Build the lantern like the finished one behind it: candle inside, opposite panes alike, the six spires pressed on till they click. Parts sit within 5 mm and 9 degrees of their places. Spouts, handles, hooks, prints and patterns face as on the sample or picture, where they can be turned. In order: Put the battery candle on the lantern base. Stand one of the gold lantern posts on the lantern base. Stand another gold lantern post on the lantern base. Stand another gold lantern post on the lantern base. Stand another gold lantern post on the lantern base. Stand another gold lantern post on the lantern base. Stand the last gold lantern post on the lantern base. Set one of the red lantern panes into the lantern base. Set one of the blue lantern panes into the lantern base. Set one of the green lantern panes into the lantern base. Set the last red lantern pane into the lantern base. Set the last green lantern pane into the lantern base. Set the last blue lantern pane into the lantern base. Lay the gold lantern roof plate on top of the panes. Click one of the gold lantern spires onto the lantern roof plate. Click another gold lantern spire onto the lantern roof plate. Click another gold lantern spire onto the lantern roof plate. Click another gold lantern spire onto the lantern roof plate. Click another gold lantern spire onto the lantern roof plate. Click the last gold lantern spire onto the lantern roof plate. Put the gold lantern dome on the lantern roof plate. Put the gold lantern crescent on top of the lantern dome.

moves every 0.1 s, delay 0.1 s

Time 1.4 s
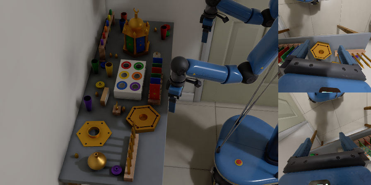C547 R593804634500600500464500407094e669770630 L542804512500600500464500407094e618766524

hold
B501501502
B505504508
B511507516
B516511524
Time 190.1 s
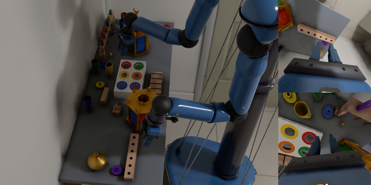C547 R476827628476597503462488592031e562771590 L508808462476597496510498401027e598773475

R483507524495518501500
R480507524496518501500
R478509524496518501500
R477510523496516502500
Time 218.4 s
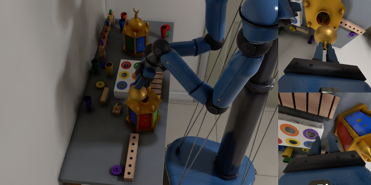C547 R502827559477597493533501406027e592772586 L500784521459591495510500401016e580771485

L513513511
L506513505
L501510502
L500505501
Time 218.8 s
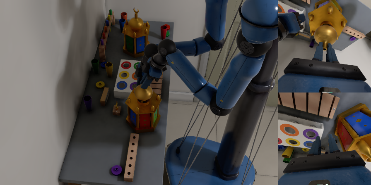C547 R502827559477597493533501406027e592772586 L505789526459591496510500401016e585772483

hold
hold
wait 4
L499499499
hold
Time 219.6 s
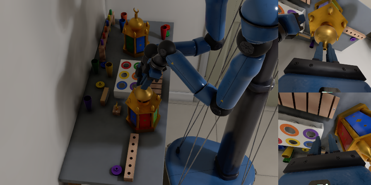C547 R502827559477597493533501406027e592772586 L505790526459591496510500401016e585772483

hold
hold
L500500500
L500501499
L500503499
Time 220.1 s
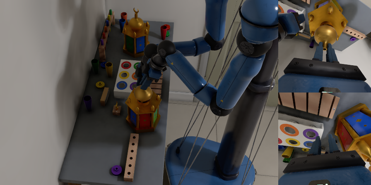C547 R502827559477597493533501406027e592772586 L505791525459591496510500401016e585772483

L501504499
L501505500
L500505500
L500505500
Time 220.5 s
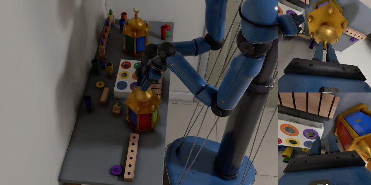C547 R502827559477597493533501406027e592772586 L505793525459591496510500401016e586772482

L500505500
hold
hold
hold
L500500500500500500514
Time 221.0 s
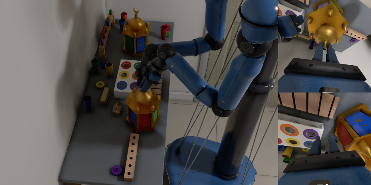C547 R502827559477597493533501406027e592772586 L505794525459591496510500401016e586772482

hold
hold
hold
hold
hold
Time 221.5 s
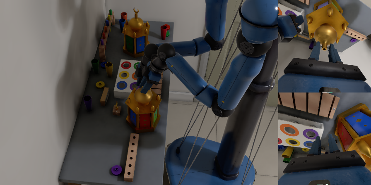C547 R502827559477597493533501406027e592772586 L505794525459591496510500401030e586772482

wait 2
R498500499500498500500 L500494500
R495500498499495500500 L500488500
R491499496498491499500 L501483499
R487500494498488499503 L502482497501500500500
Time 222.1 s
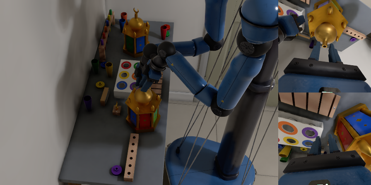C547 R500826558478597490540499408027e590772585 L505790525459591496510500400030e585772483

R484500493498485500500 L505488493502500500500
R483500493497483500500 L509498488503501500500
R483499492496482501500 L514508480505501501500
R483499491496483501500 L519515473507502502500
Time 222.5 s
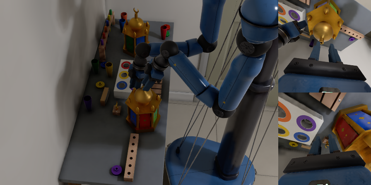C547 R493827555481596482559496419030e584773583 L508787521459591500509504400030e587772481

R484499490496483501500 L521520470508502502500
R485499489496483502500 L520523471508502501500
R485500489496483503500 L516521476507501501500
R485500489496483503500 L512516482505501501500
